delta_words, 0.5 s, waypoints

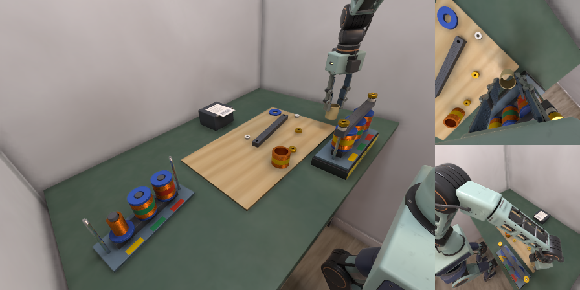R 404 357 722, 0 100 1, 98 0 20, 41. Base. Camera 1276, -5 57 82, 100 9 0

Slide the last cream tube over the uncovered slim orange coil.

R left 90 up 42 near 56 tipaway 0 close 4 B500500500
